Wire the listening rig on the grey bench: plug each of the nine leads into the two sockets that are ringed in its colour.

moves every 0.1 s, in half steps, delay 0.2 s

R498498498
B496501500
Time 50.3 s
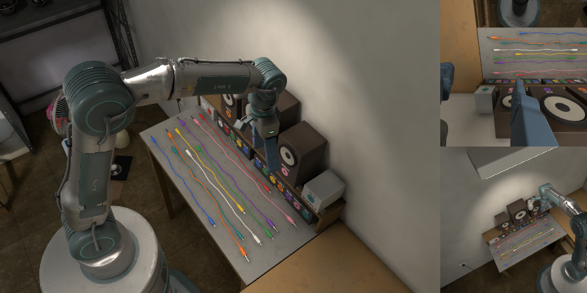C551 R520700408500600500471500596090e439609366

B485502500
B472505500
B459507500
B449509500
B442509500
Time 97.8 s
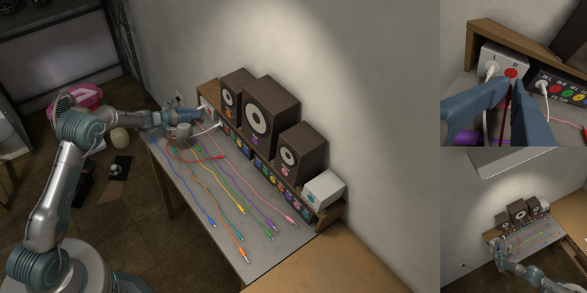C551 R469778518584534542548486413009e388694424

hold
R508494502500500498500
R518492506
R522494508
R518496510502498500500
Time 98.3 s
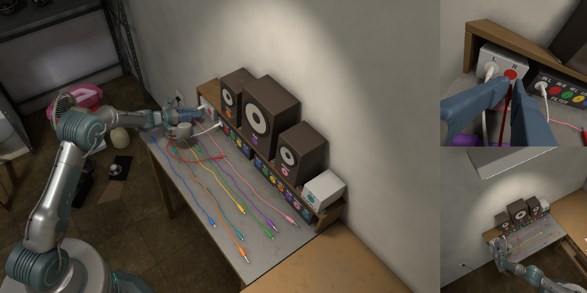C551 R470778519585533542548486413009e388694424

R514500508
R512504506
R510504504
R508500504
R506496502
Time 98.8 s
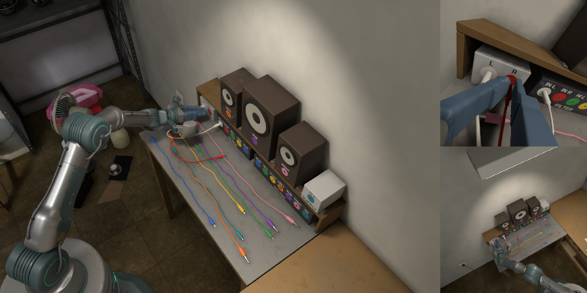C551 R475779521584533542549487414009e391698425

R506494502
hold
hold
hold
R508494504
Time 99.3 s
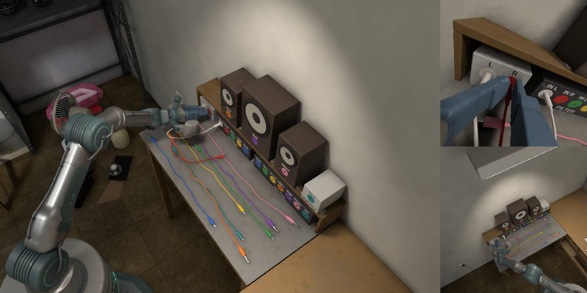C551 R476779522584533542549486414009e392699425

R514494508
R516494510
R516494508
R518494510
R520494510
hold
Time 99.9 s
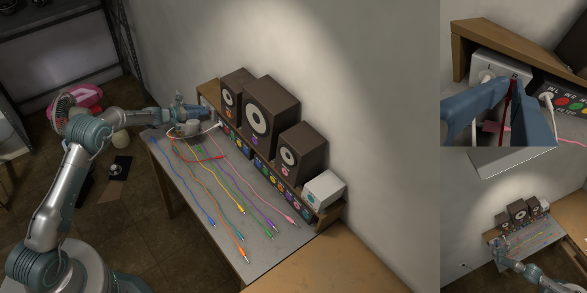C551 R477779523584534542549486414009e392700426

hold
hold
R514494508
R516494508
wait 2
R508492502
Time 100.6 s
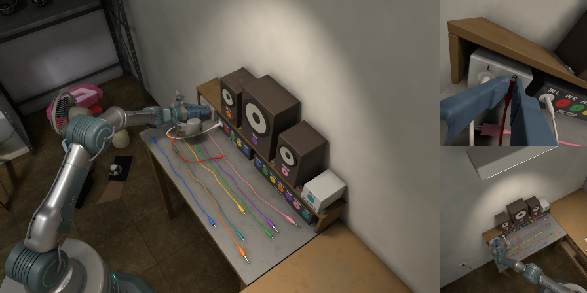C551 R478779524584534542549486414008e393701426

R500492498504500496510
R498490496
hold
hold
R498496498
R498498498500500500500
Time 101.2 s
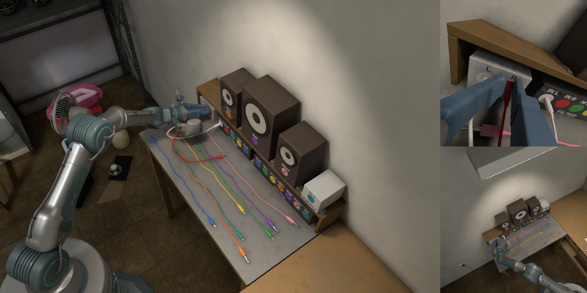C551 R479778524584533543549487414019e393700426

hold
hold
R488488486
R479480470500502500500
R479474434500508500500
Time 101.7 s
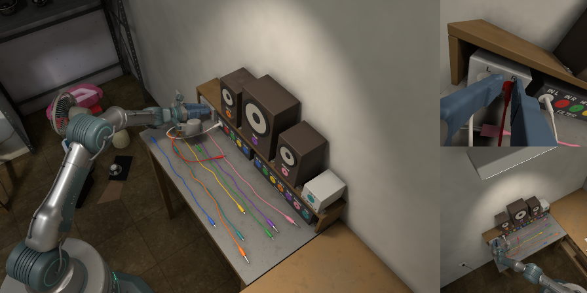C551 R478778524584533543549487414019e393700426

R488476400498514502528
R504482374498520502500
R518492360498526502500
R526500356498528504500
R532502359498528504500
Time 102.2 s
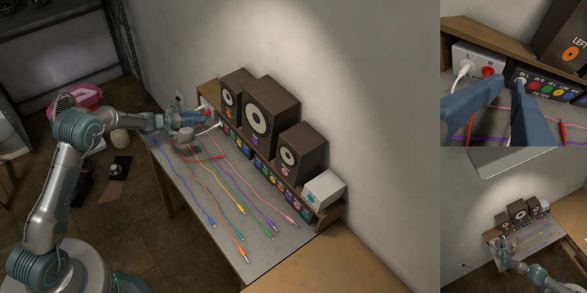C551 R475773504588534535541486410019e390687417

R536510369498526502500
R538518387500524502500
R533522425500516502500
R527520462
R514512486498504500500
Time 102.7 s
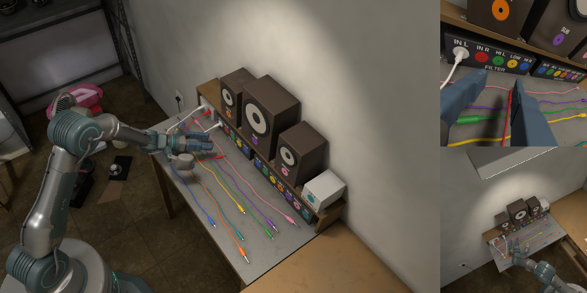C551 R484776469592536514520487403047e394679407

hold
hold
hold
R506504504502498500472
R514512510502496500500
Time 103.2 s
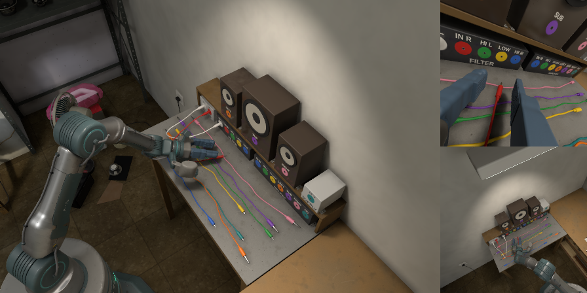C551 R487779464592537510517486402047e396680408

R516524510500494502500
R512530508500492502500
R508528504
R502526500
R498518502
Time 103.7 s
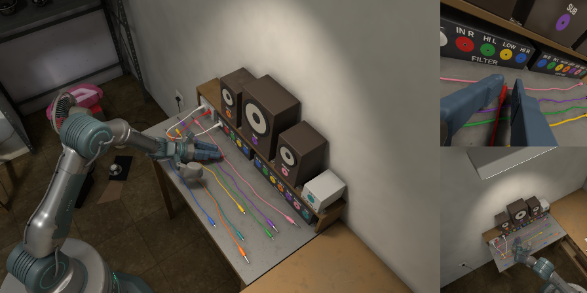C551 R491784467592537514521486403019e400684409

R498512504
hold
hold
R498506500498500500483
hold
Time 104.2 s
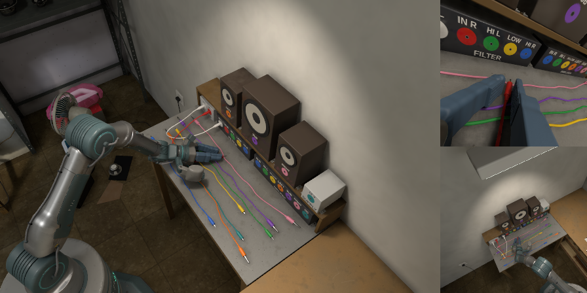C551 R491788468592537515521487403017e401687411

hold
hold
R498504494
hold
hold
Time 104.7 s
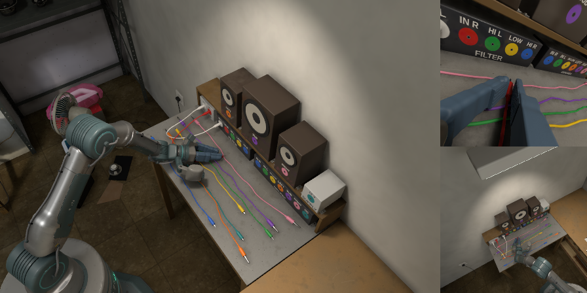C551 R491789468592536515521487403010e401688412

hold
R498488494
R496468496
R490438508500494500500
R480428522500486500500
R469444543502476498500
R463474565502466496500
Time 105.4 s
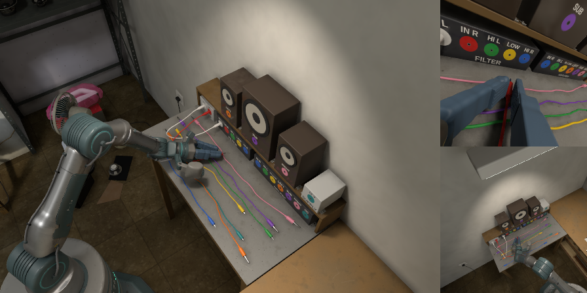C551 R491785468592537515522486403010e399683409

R475500576502464496500
R495514570502468498500
R513516552502480498500
R521510532
R514504514
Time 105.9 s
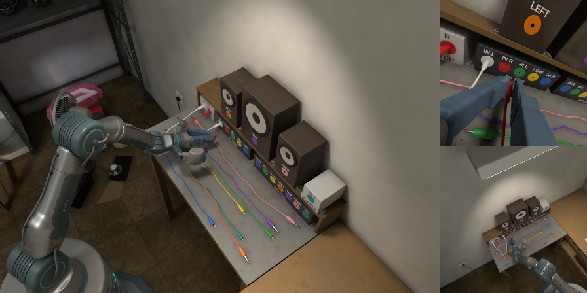C551 R484777485584535541548486413010e397681408

hold
hold
hold
R508494502
R516492506500498500500
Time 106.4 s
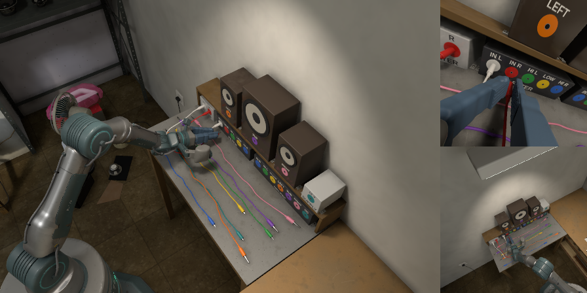C551 R487779490583534544550486415010e399684410

R520496508
R518500508
R514502508
R510502506
R508502504
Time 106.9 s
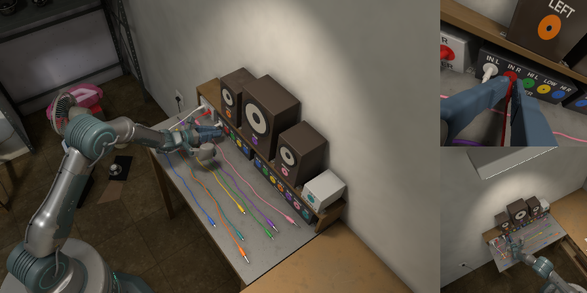C551 R491779492583534544551486415010e401686410

R508502504
R508498504
R506496502
R504494502
hold
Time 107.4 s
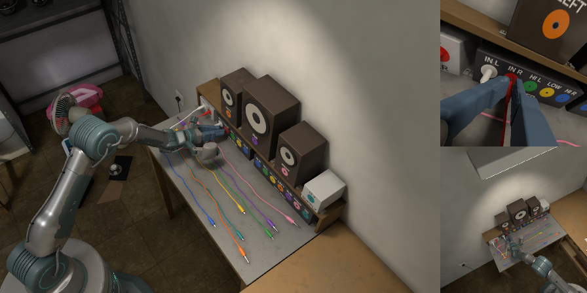C551 R494780494583534544551486415010e403688411

hold
R510494504
R516494508
R516494510
R518494510
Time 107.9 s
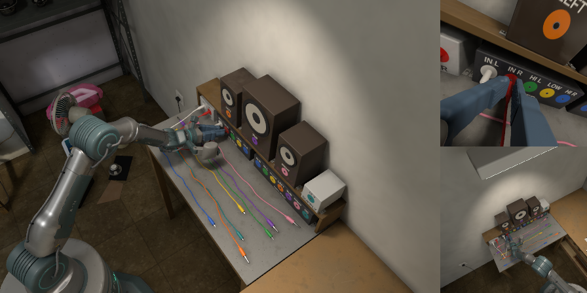C551 R494780494583535544551486415010e403689411

R518494510
R518494510
hold
hold
R516494508
